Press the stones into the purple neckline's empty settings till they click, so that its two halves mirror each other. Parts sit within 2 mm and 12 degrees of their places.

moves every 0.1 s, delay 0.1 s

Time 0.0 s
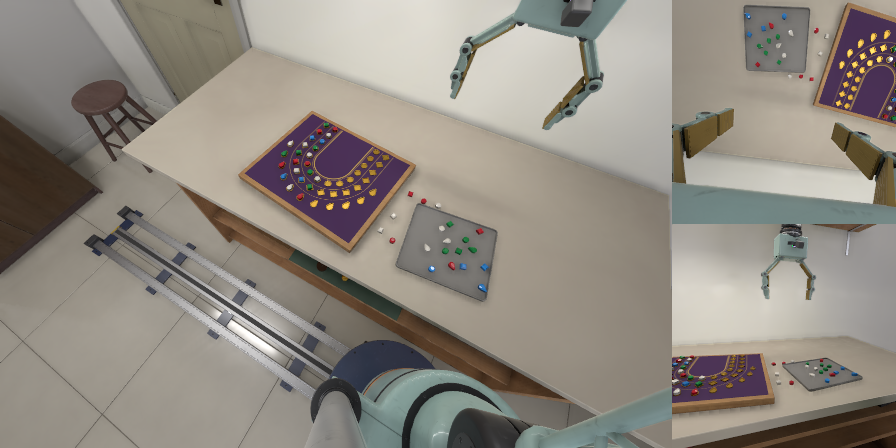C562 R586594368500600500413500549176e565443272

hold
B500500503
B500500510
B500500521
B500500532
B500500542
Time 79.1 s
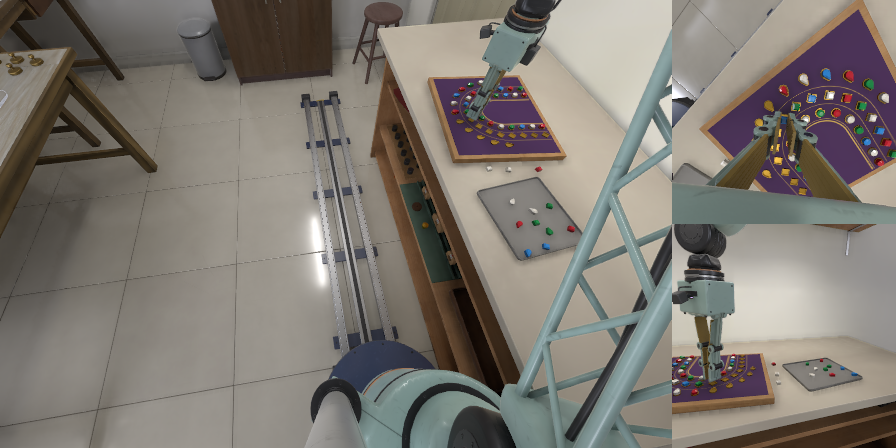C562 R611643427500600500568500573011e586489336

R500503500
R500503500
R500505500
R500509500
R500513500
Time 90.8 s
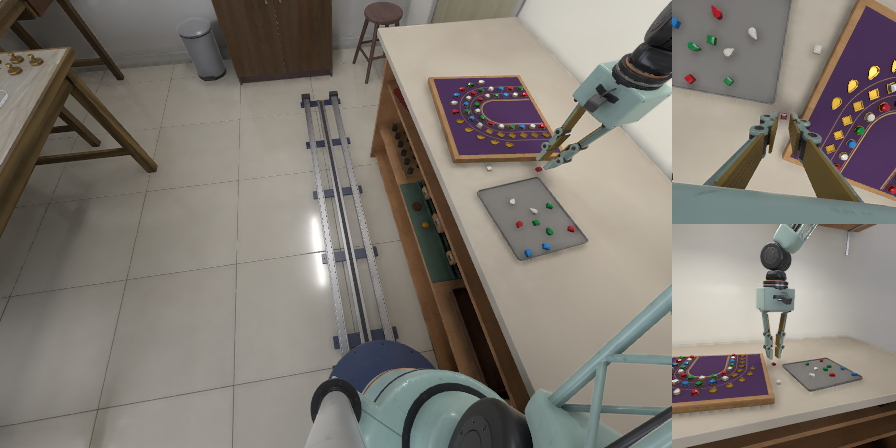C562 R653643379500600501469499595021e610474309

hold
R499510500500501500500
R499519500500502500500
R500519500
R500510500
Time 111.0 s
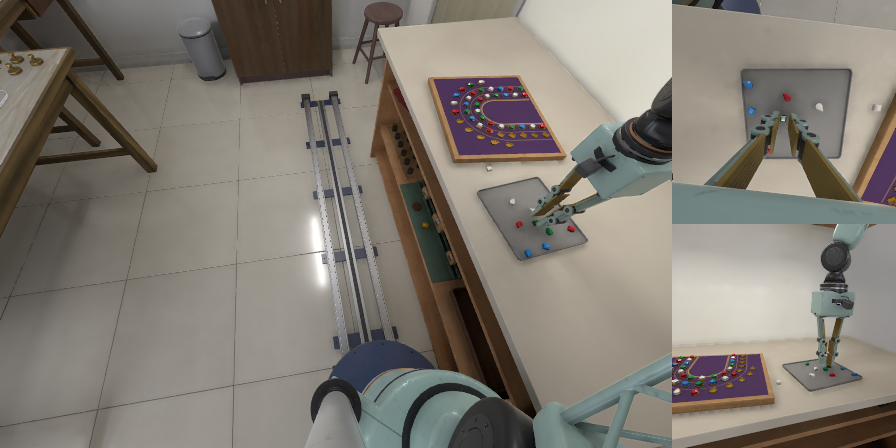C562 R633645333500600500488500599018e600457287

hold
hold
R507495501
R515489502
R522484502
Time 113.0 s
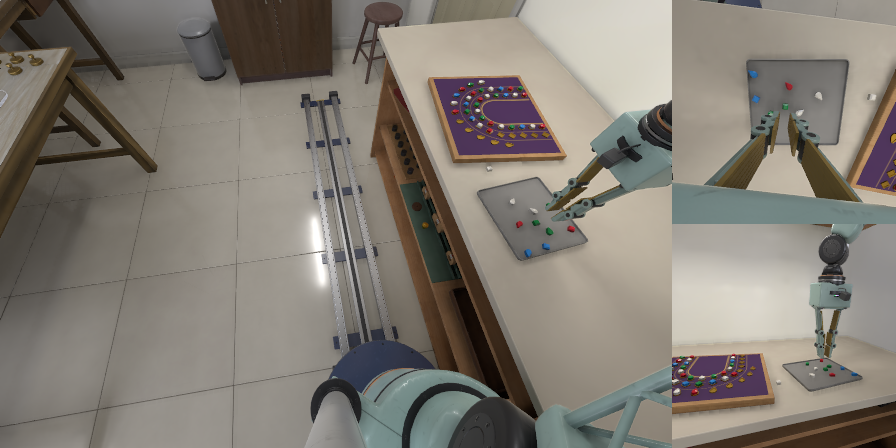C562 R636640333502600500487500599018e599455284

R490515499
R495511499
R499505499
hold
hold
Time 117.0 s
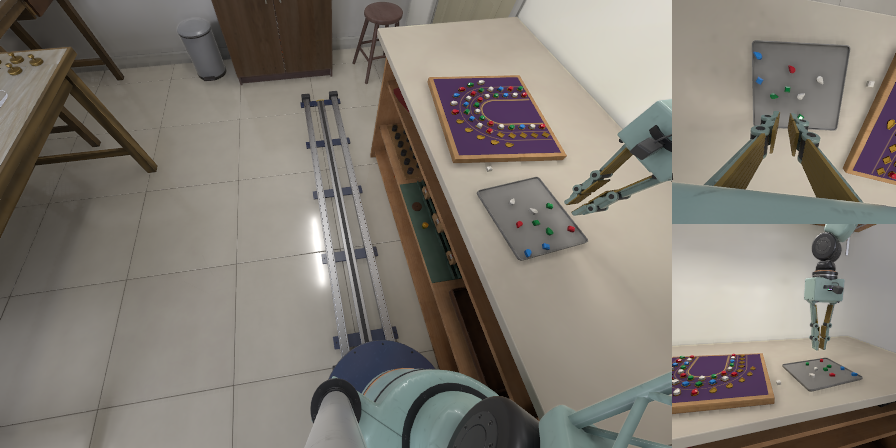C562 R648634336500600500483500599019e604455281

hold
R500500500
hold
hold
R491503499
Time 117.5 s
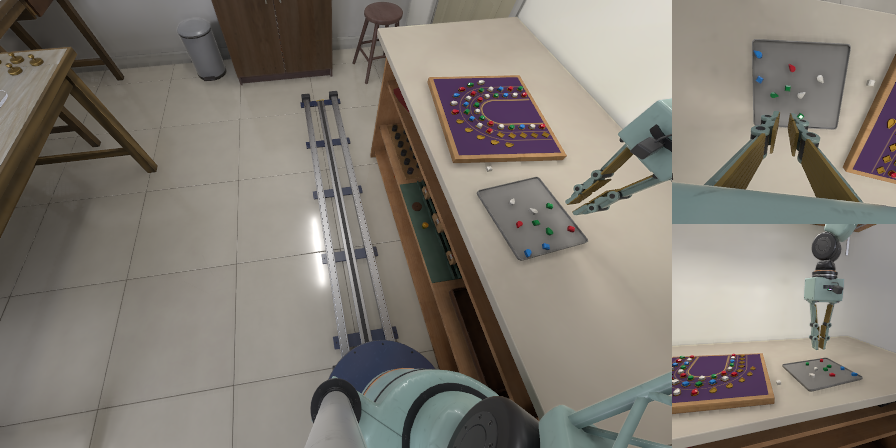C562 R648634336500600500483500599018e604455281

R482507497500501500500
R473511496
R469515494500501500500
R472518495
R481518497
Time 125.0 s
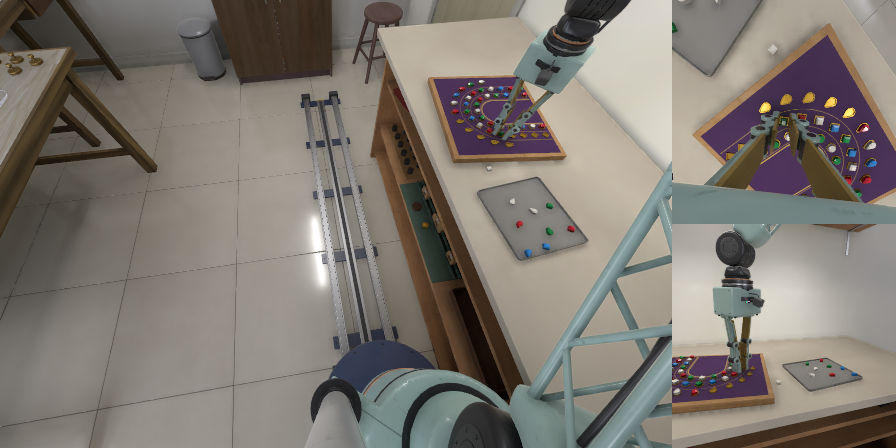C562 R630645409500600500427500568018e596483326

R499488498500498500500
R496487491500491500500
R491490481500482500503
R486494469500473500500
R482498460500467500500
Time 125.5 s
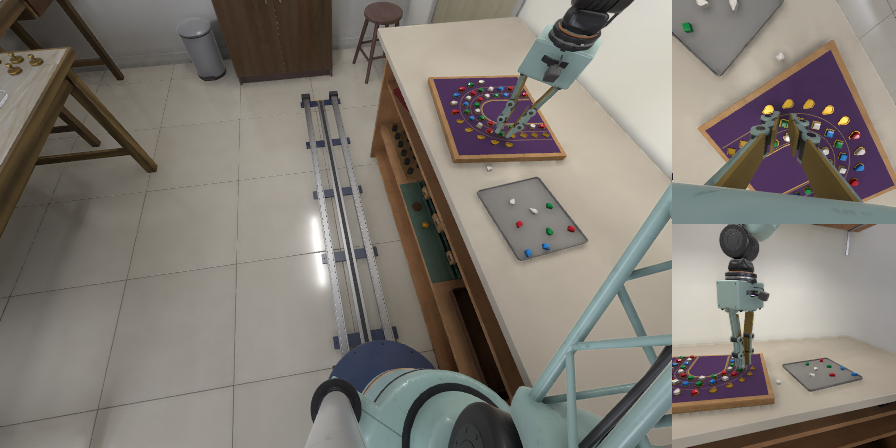C562 R626639402500600501412500548019e594476320

R479502456500464500500
R480504458499464500500
R483507464498468500500
R487508472498473501500
R491508481498481501500
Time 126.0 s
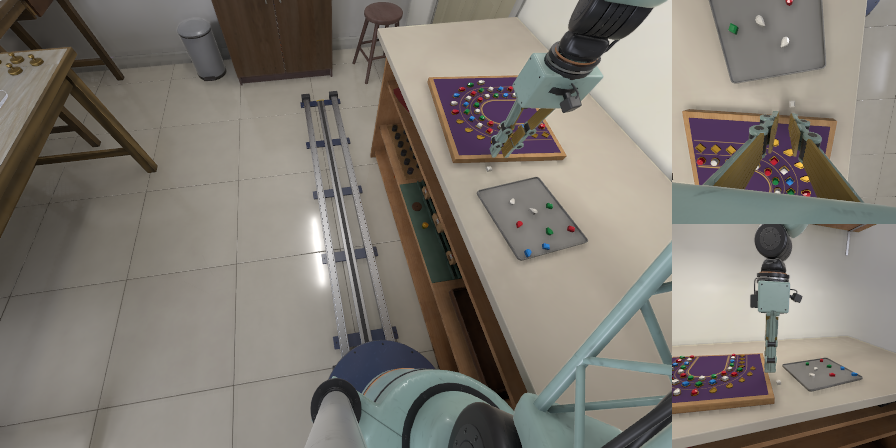C562 R618641383501600502400501494022e589467310

R495506488498488501500
R497503495
hold
R500500500499500500500
hold
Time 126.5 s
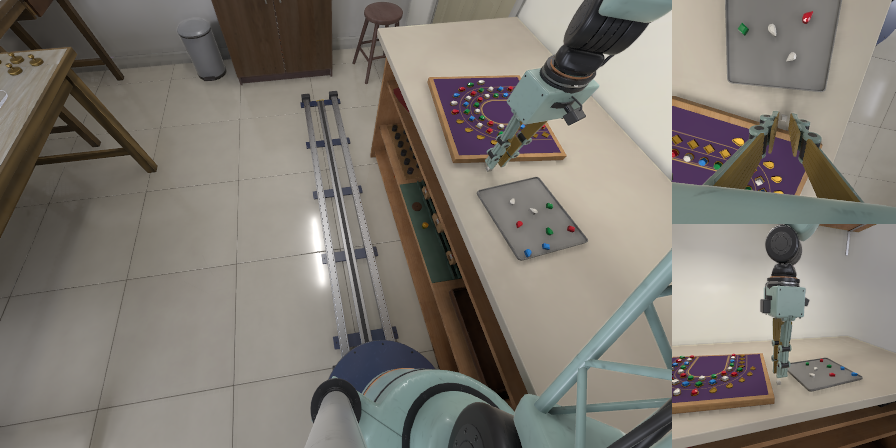C562 R616643379500600501402500478021e589466310

hold
R500510501500502500500
R499519501500504500500
R499519501
R500510500
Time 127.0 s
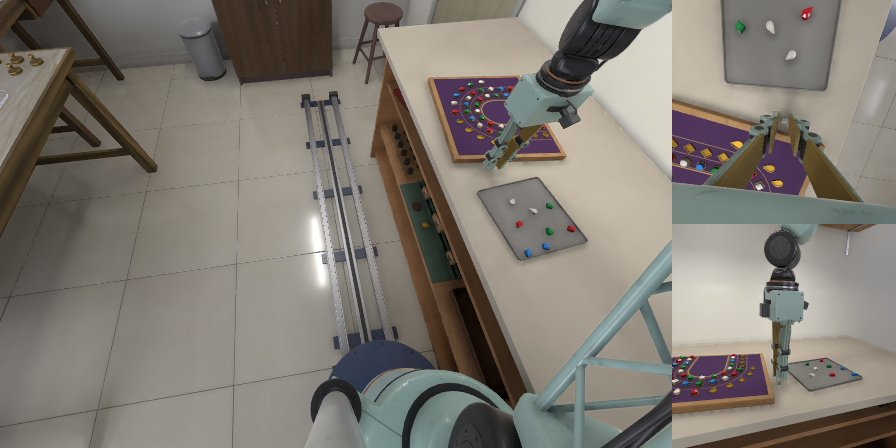C562 R615649379500600500402500482022e590470313

R500504500
R500502500500501500500
hold
hold
hold
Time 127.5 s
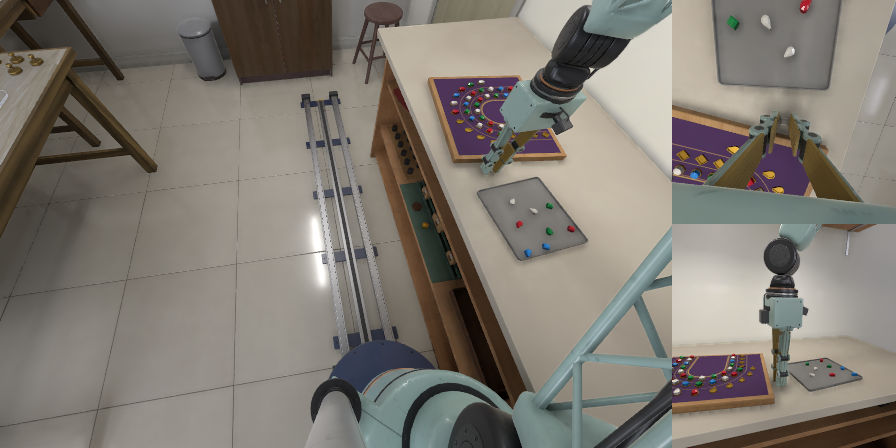C562 R616650379500600500402500483021e590470314

R500500500500500500479
hold
hold
hold
hold
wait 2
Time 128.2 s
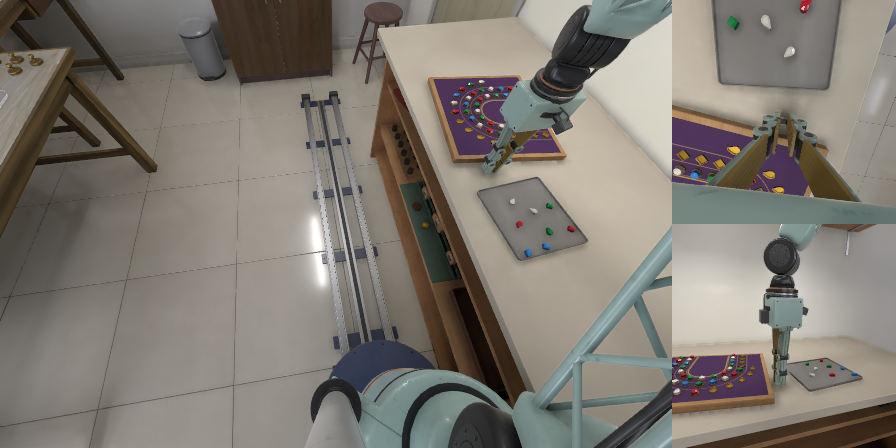C562 R616650379500600500402500483012e590470314

hold
hold
hold
R500489500
R501479501500499500500
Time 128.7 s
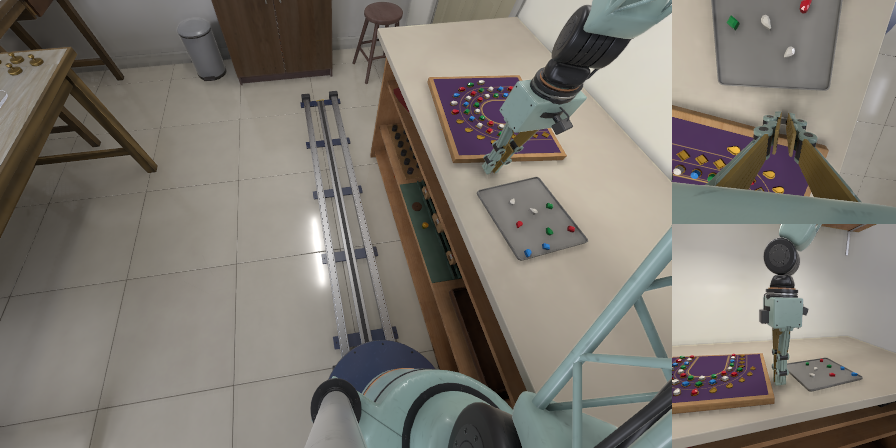C562 R615649379500600500402500483011e590469313

R505476506500495500500
R512482514500490500500
R519486522499486500500
R524488529500483500500
R527493534500481500500
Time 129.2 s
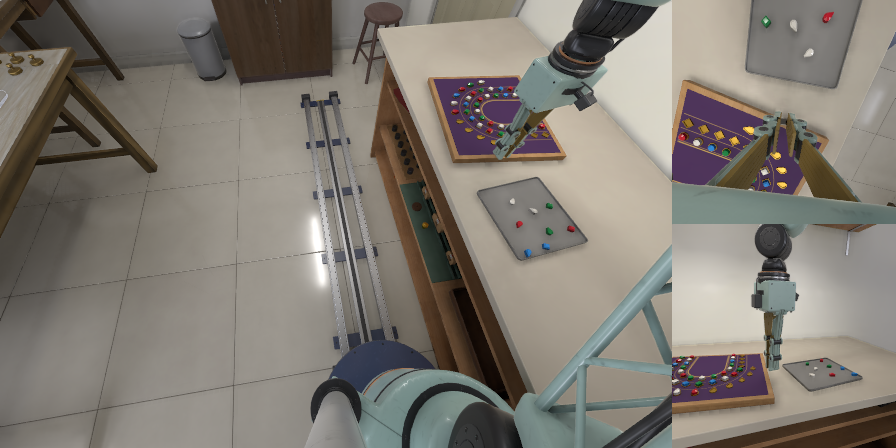C562 R623639387500600500407500463011e592469312

R529498536501481500500
R528501535501481499500
R526501532502481499500
R522503526502483499500
R518506521502486499500
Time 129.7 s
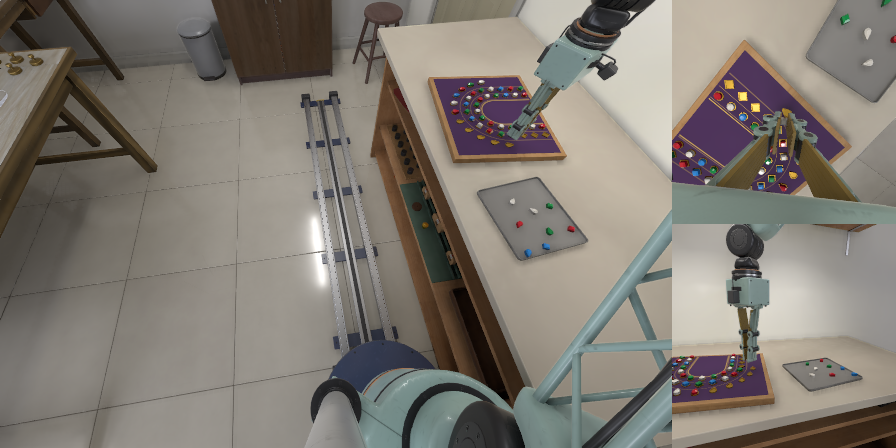C562 R637639406499600499427498432011e600480322

R511506514502490499500
R506505509502494498500
R502504504
R500503501
R500502499
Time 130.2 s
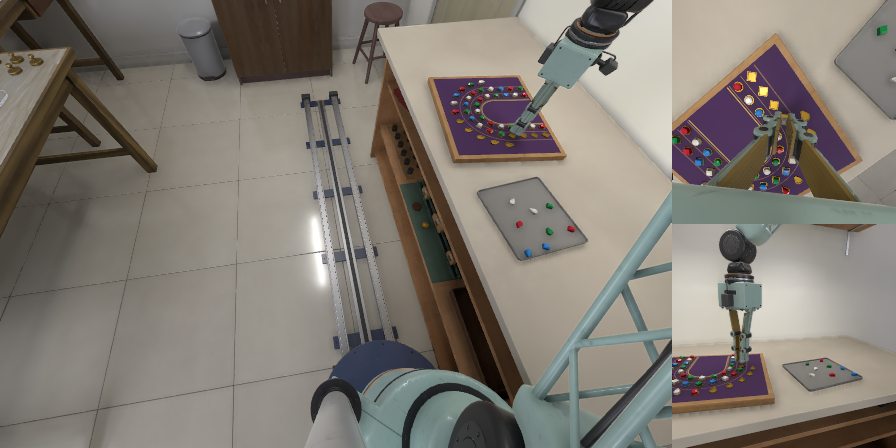C562 R640641409501600500432501427011e601483324

hold
hold
hold
R500505501
R500509501
R500509500
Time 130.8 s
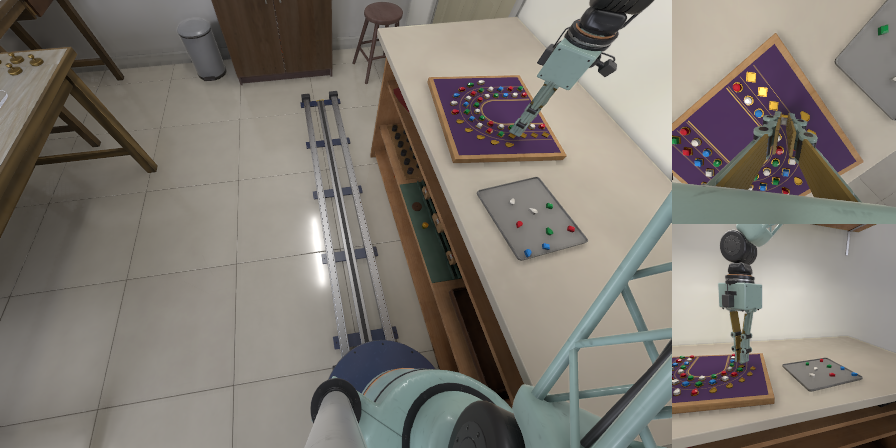C562 R640643409501600500432501427011e602484325

R500505499
R500503500
R500504501
R500506500
R500509500
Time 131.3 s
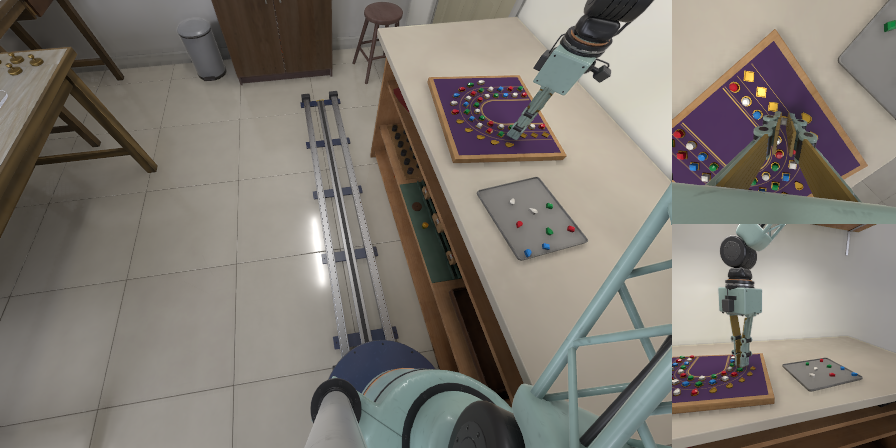C562 R640645409500600500432501427011e602485326

R500513500
R500515501
R500519501
R500522501
R500523501
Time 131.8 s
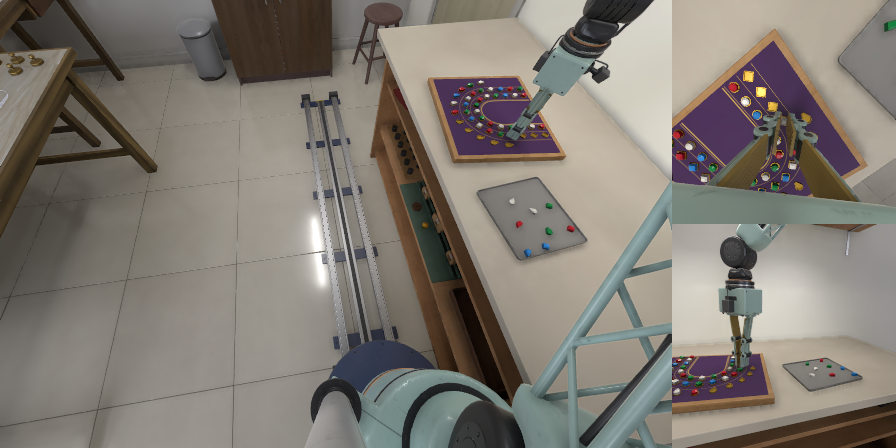C562 R640645409500600501432501427011e602485327

hold
hold
R500512501
R500503501500500500510
R500500501500500500507
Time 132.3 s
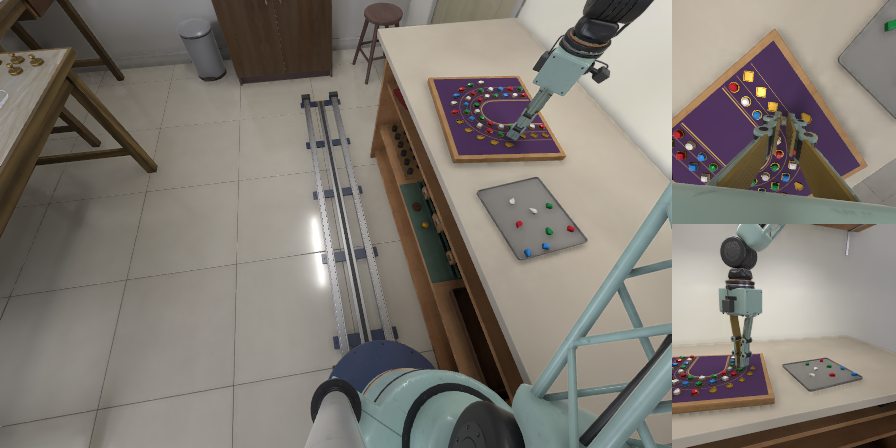C562 R640645409500600500432500427011e602485326

hold
hold
R500499500
R500494499
R500488498
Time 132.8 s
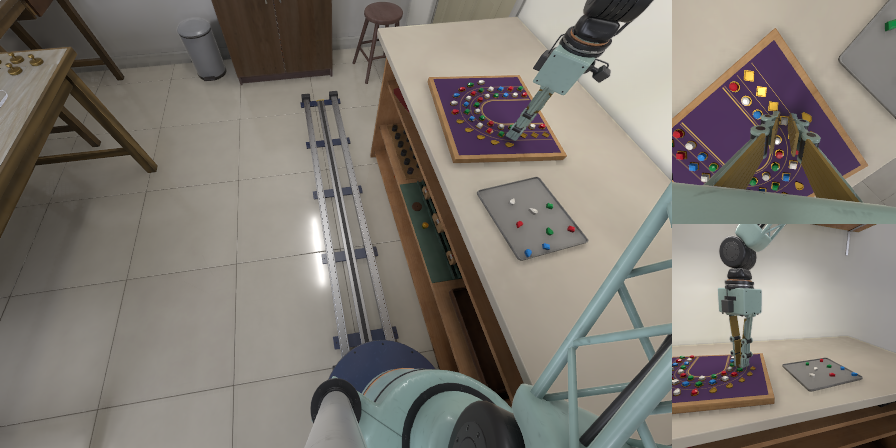C562 R640644409500600500432501427018e602484326

R499484490500501500500
R499485480500503500507
R498490467500505500500
R497497457499505501500
R496500451499505501500
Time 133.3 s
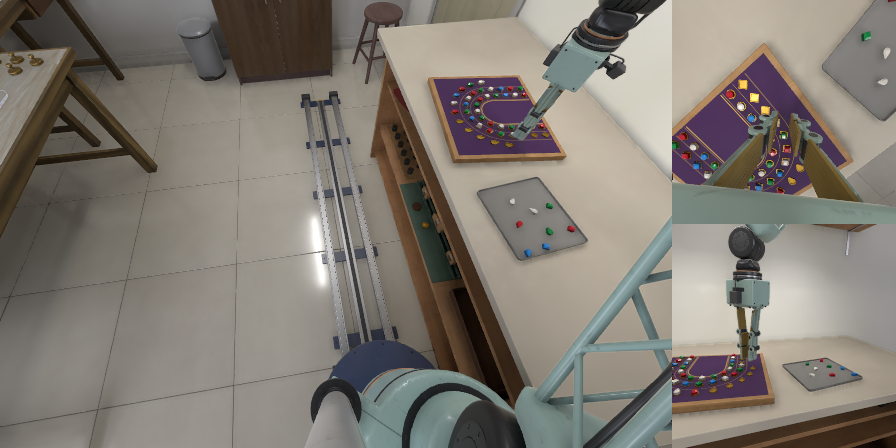C562 R639638398501600501428501430025e600475316

R496500448499506500500
R496500446499506500500
R496500445499506501500
R497500445498506501500
R496500445498506500500
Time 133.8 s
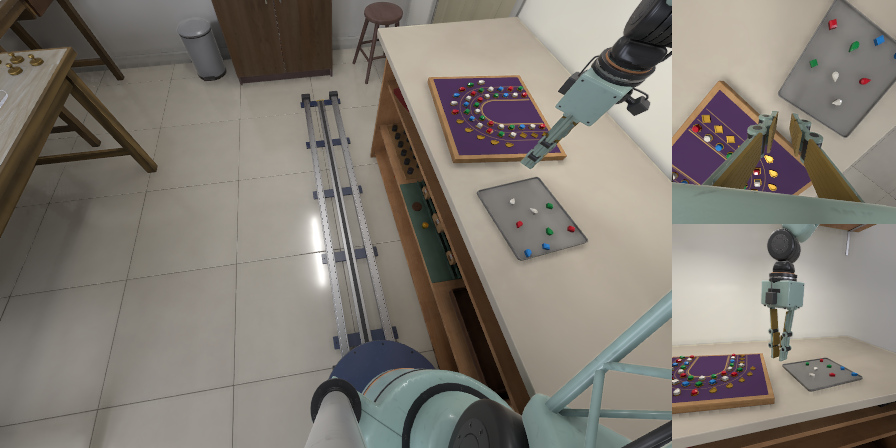C562 R637638370500600502421502438025e599463300

R496500446498506500500
R496500446498506501500
R496502446497506501500
R496505446497506501500
R496509449498506500500
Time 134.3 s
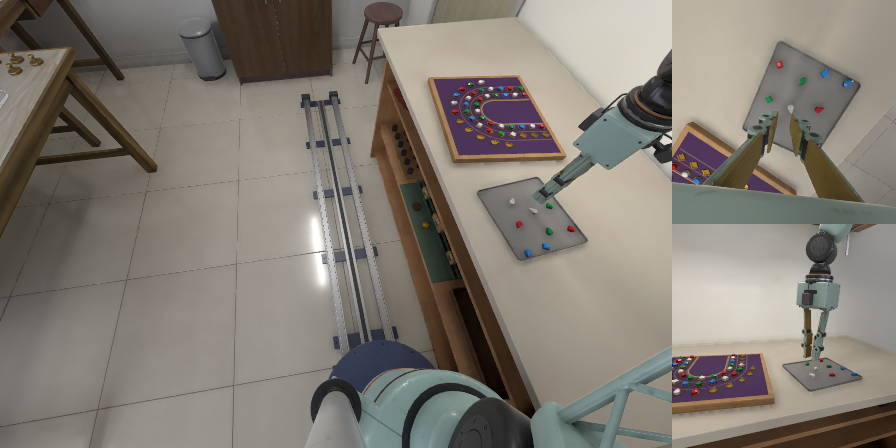C562 R635639341500600502415502448025e599455285

R497511454498506500500
R497511463498505500500
R498509470497504500500
R498508480497503501500
R499506488498502501500
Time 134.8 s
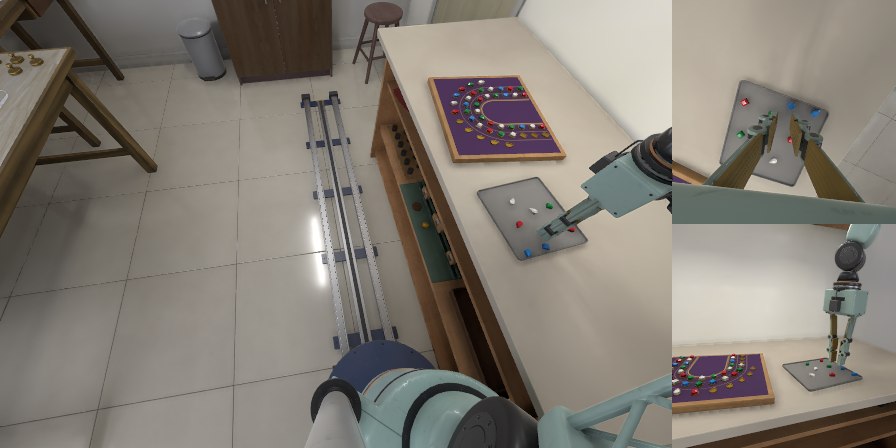C562 R633644320500600502410501456025e601453279

hold
R500501499
hold
hold
R500505500500501500500
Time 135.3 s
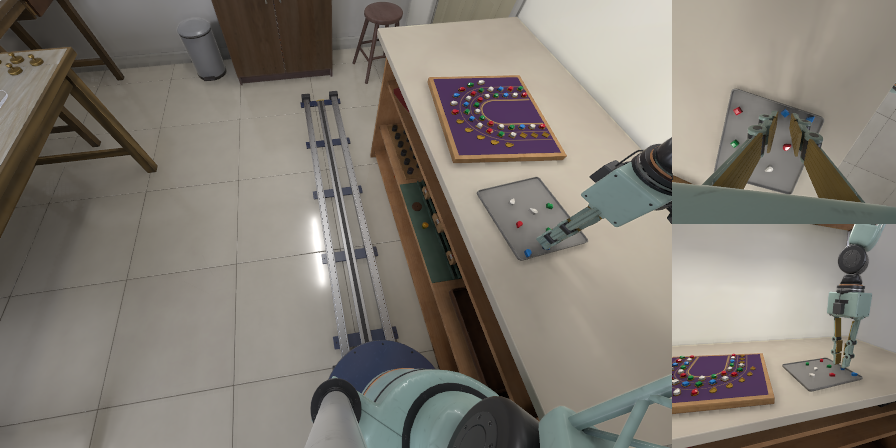C562 R633645319500600500410500457025e602454279

R500509500500502500500
R500510500
R500507500500501499500
R500505500
R500502500500500500500
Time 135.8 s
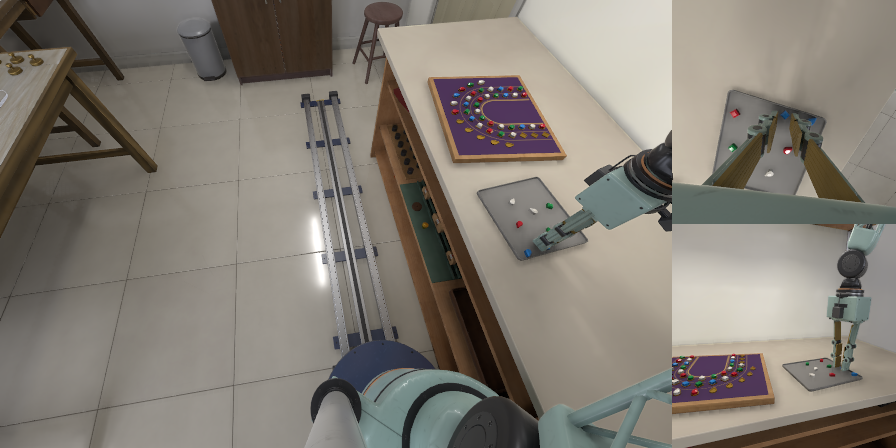C562 R633649319500600500409501459025e604456282

hold
hold
hold
R500500500500500500475
hold
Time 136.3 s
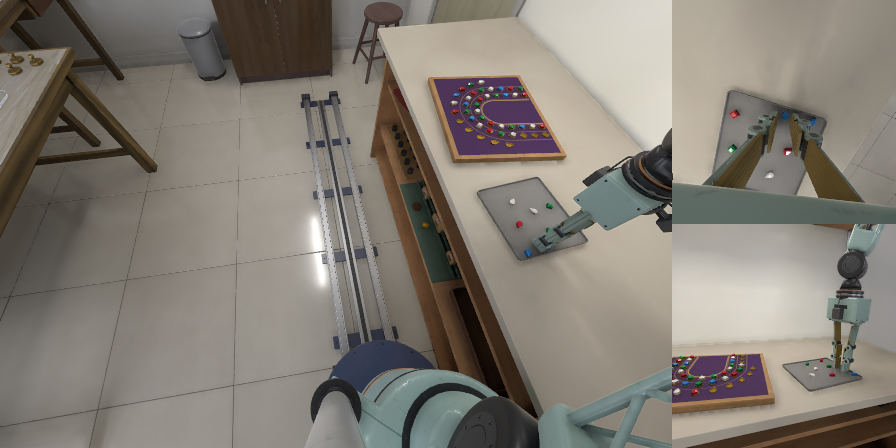C562 R633649319500600500409500459024e604456282

hold
hold
hold
hold
hold
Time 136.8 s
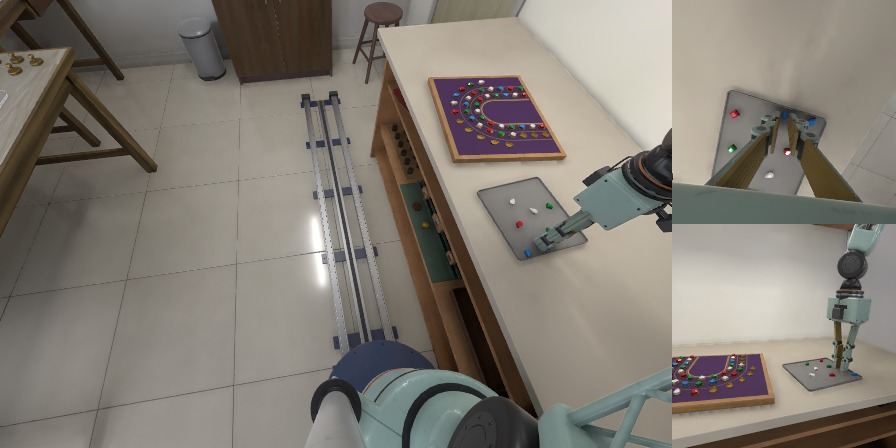C562 R633649319500600500409500459016e604456282

hold
R500494500
R500487502500502500500
R502483510500508500500
R504483521500516500500
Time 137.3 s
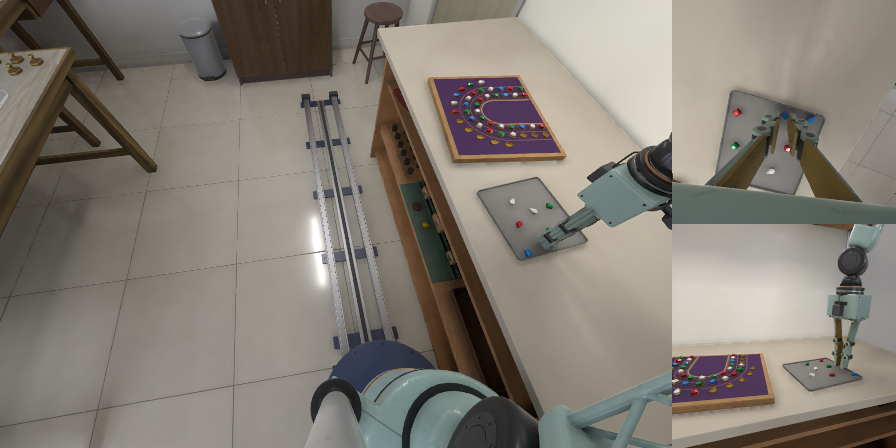C562 R634644321501600501406501466015e601454280

R506484533499524501500
R508486543500530500500
R510490550501532500500
R511492553501532500500
R511495554502532500500
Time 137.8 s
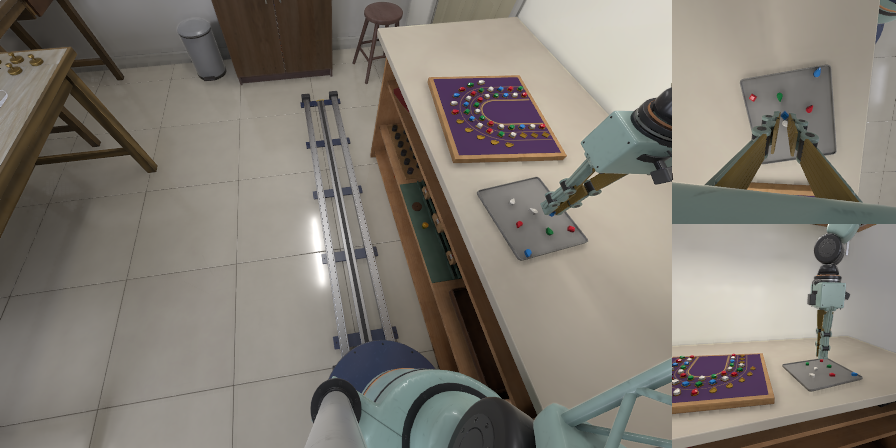C562 R638637346500600498402500521015e600457287

R511499555502532500500
R511501555502532499500
R511501555502532499500
R510500555502532499500
R511501555503533499500
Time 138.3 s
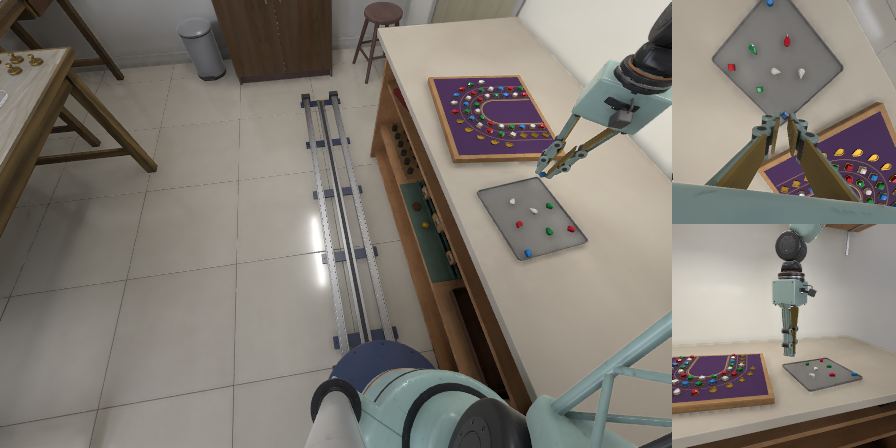C562 R644637375500600498432501573015e603467303

R511502555503533499500
R511501555503532499500
R510500552502532499500
R510501547502532500500
R508505539503528499500
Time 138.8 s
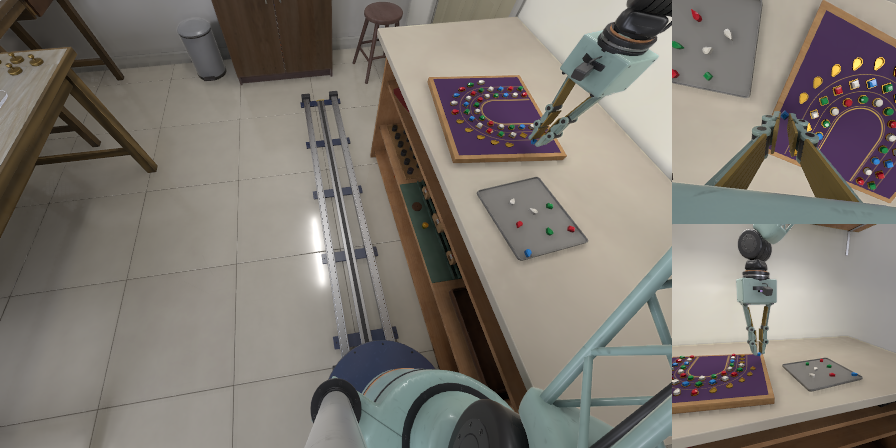C562 R649637402500600498485502599015e606480319

R506508530503523499500
R504508520502517499500
R503506511502511500500
R501505505
R500504501
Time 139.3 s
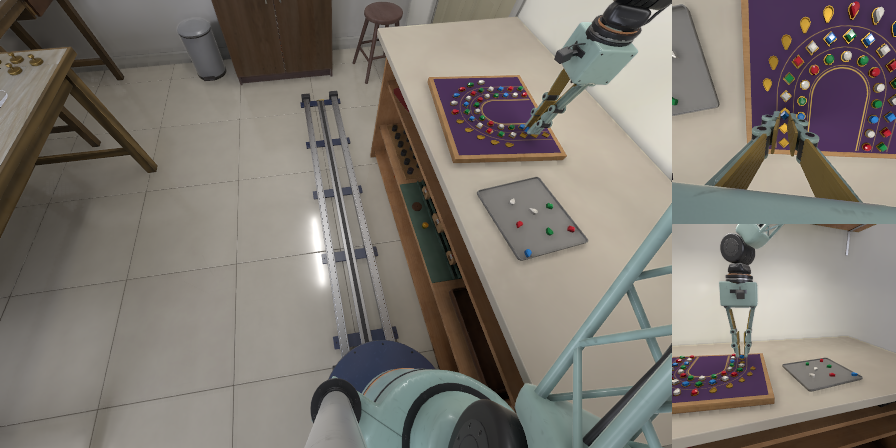C562 R651640409500600500507500600015e607486325

hold
hold
hold
hold
R501504500
R501509500
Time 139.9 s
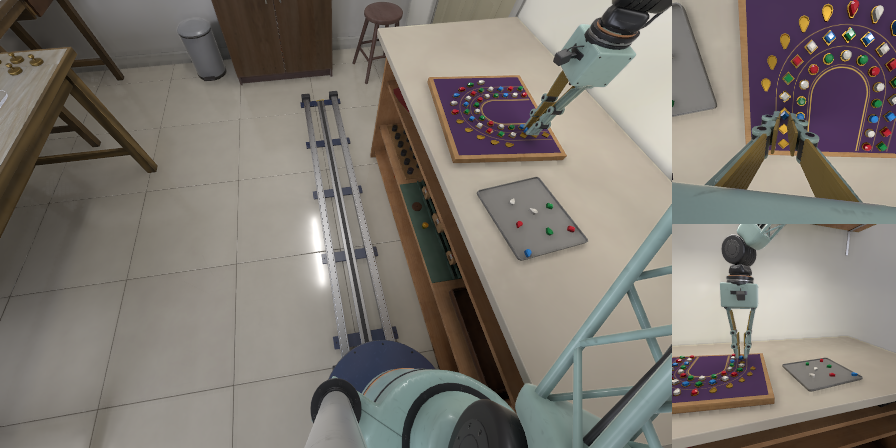C562 R651641409500600501507499600015e608486325

R501509500
R500506500
R500504500
R500504500
R500505500
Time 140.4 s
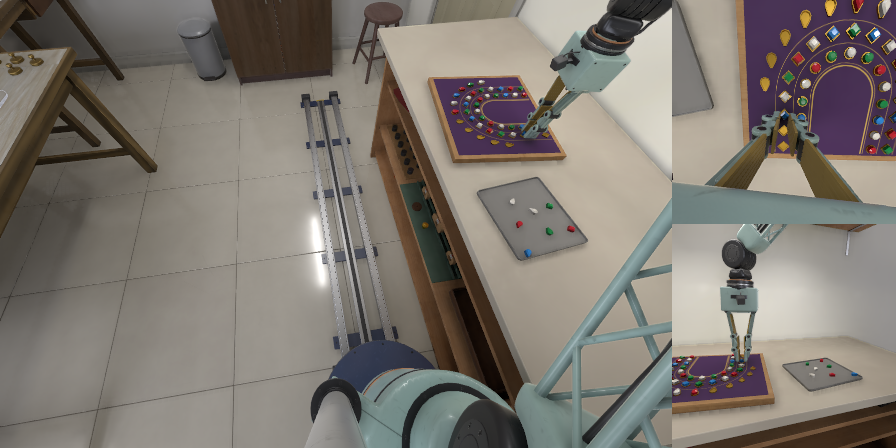C562 R651644409500600500507500600015e608488326

R500509500
R500512500
R500515500
R500518500
R500521500
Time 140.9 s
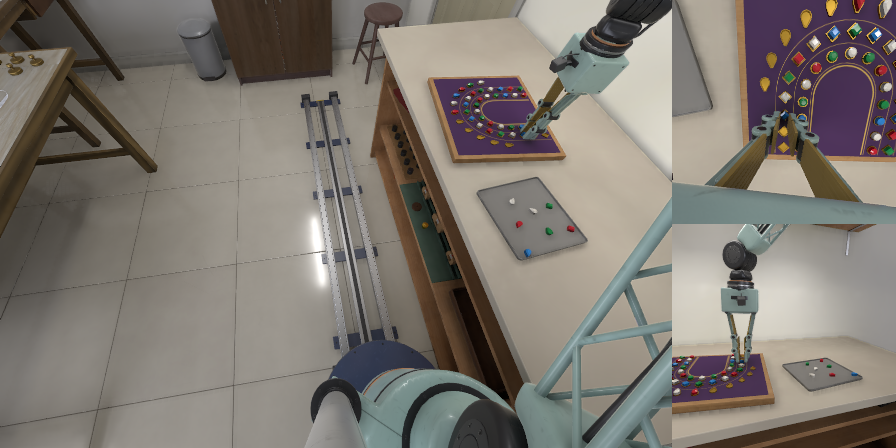C562 R651645410499600501507499600015e609488327

R500522500
hold
hold
R500511500
R500502500499500498510
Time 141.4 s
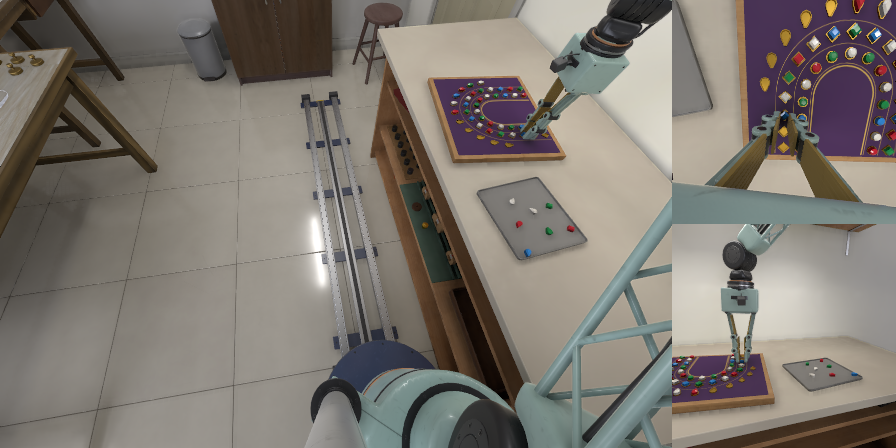C562 R651645409499600501507499600015e609488326

R500500500500500498508
hold
hold
R500499500500500500500
R500493500
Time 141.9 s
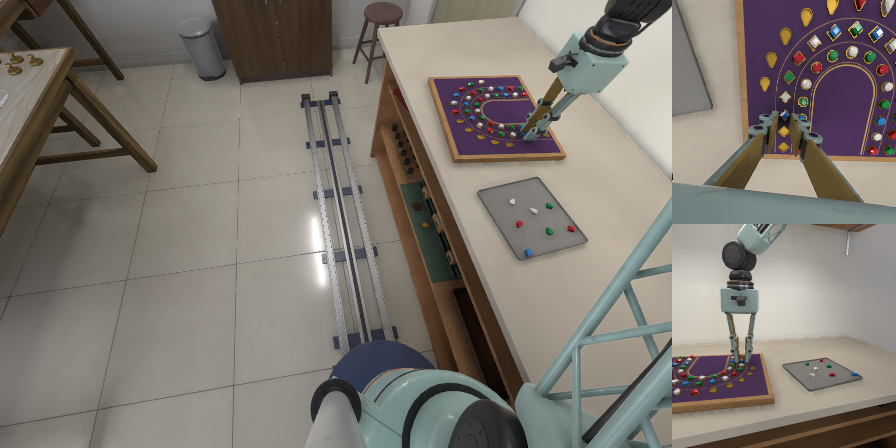C562 R651645409500600500507500600023e608487326

R500488499
R500484490500499500500
R501485479500497500503
R502489466500495500500
R502496457499494500500
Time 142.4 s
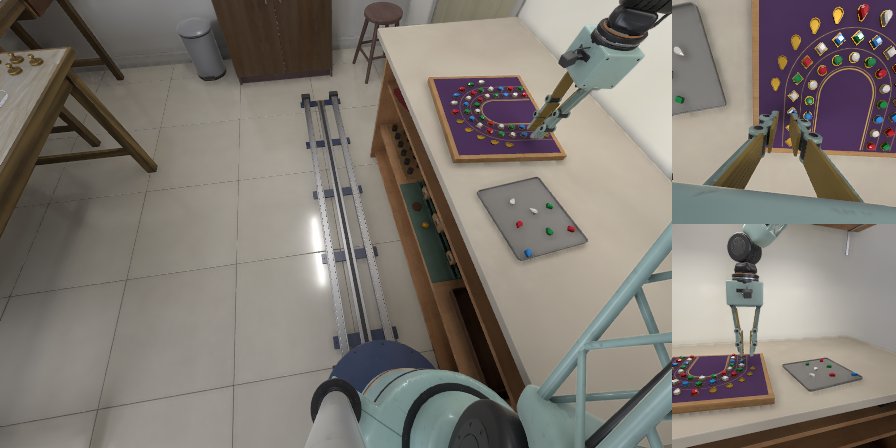C562 R651638401501600501503499600026e607480319

R502500450499494501500
R502500446499494501500
R503500444499494500500
R502500443498494500500
R502500444498494500500
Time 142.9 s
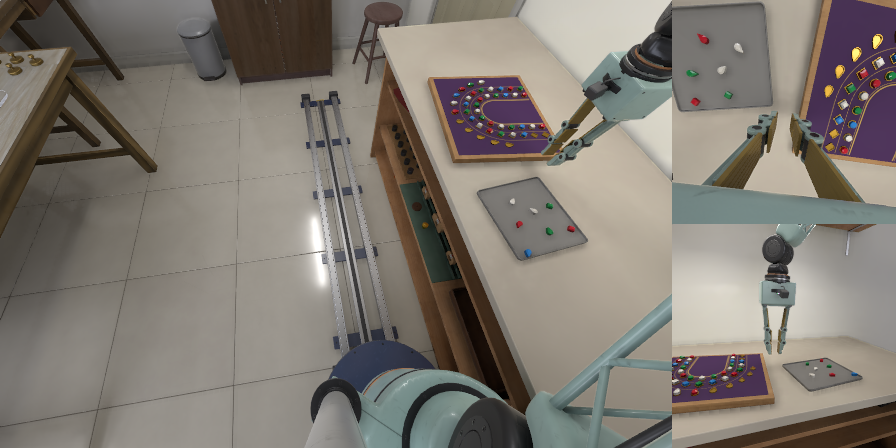C562 R652638370501600502490498600026e608468303

R502501444498494501500
R502502444498494501500
R503505445498493500500
R502508448498493500500
R502511453497494500500
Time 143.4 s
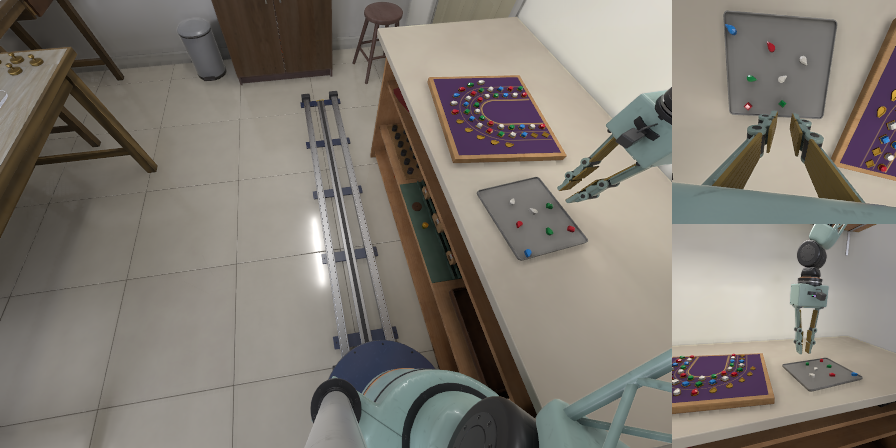C562 R654640344500600503479497598027e609460287

R502512461497495500500
R502510470498496500500
R501507480498497500500
R501506488498498500500
R500503495
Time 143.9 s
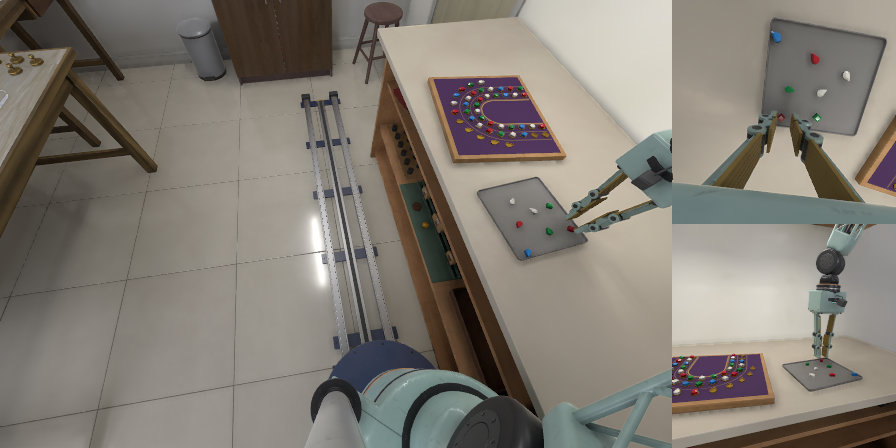C562 R654645329500600501472499596026e613459283

hold
hold
hold
R500505500
R500510500
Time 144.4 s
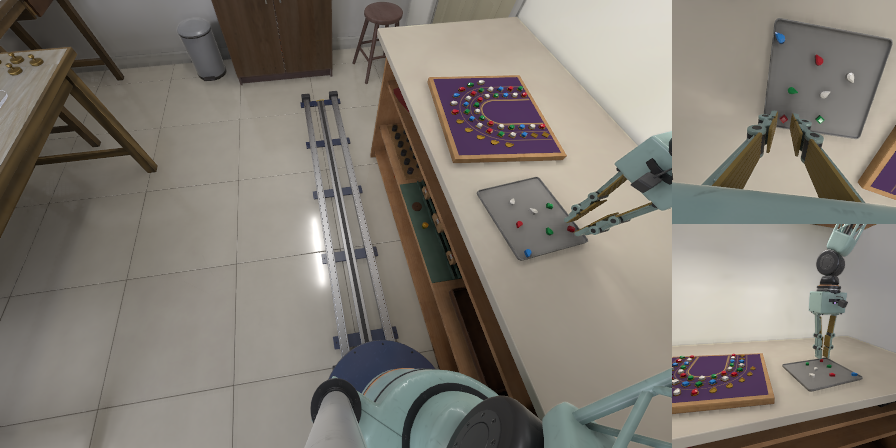C562 R654646329500600500472500596027e613460284

R500511500
R500508500
R500504500
hold
hold
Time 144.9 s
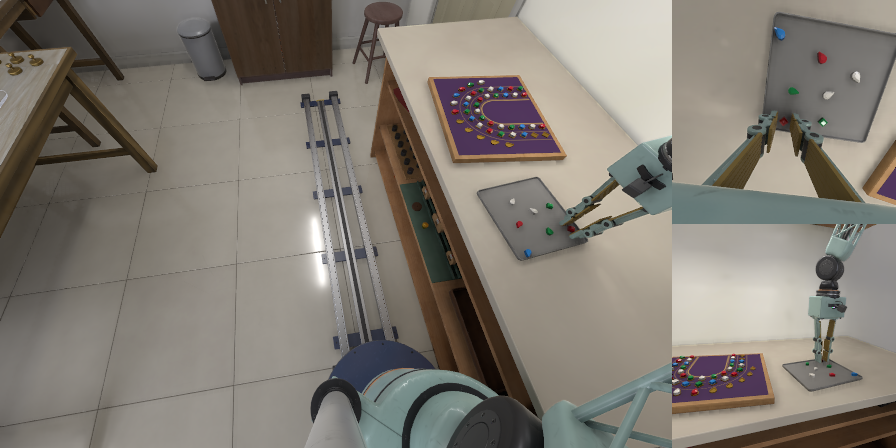C562 R654649329500600500472500596026e615462286

R500500500500500500474
hold
hold
hold
hold
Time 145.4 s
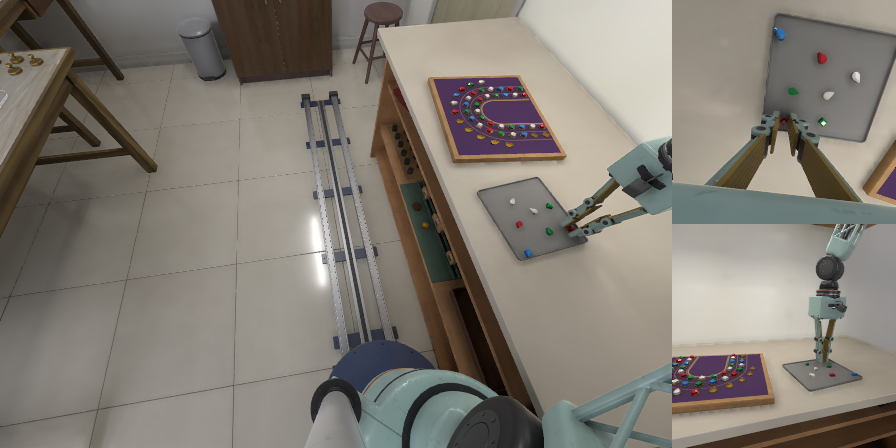C562 R654649329500600500472500596017e615462286

hold
hold
hold
R500494500
R500487502
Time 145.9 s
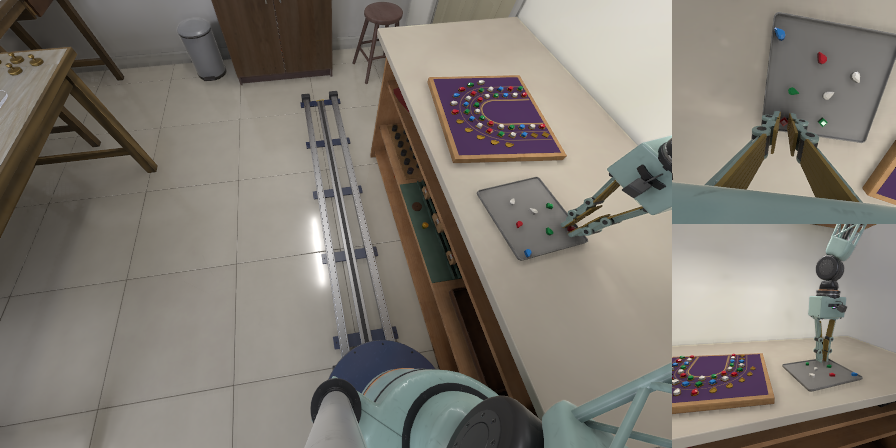C562 R654649328500600500472500596015e614461285

R500483510500501500500
R500484521500502500500
R501485534499503500500
R502485544500504500500
R502489551500504500500
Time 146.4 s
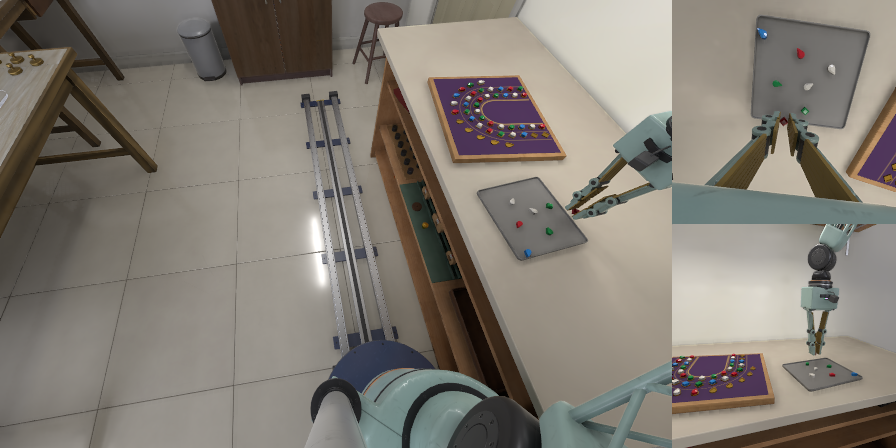C562 R655639344501600499478501597015e610460288

R502492554501504500500
R502496557502504500500
R501499557502504500500
R501501557502505500500
R502501557503505500500
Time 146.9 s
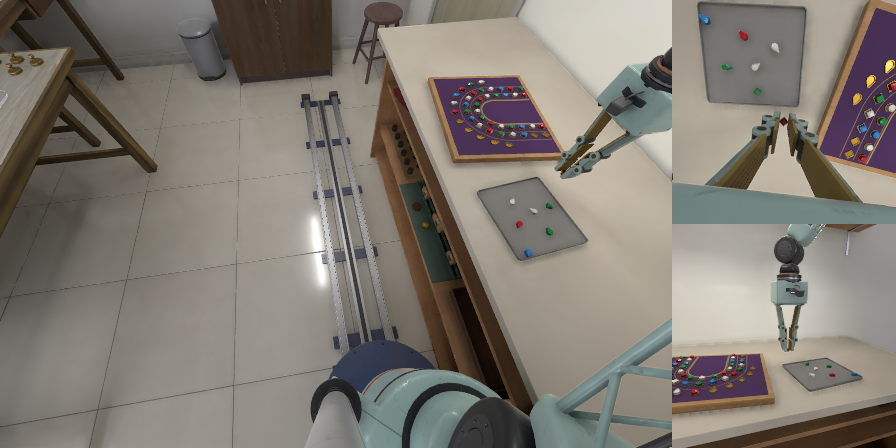C562 R655637374500600498486502599015e609469303

R502501557503504500500
R502501556503504500500
R502501553502504500500
R502501548502504499500
R502505540503504499500
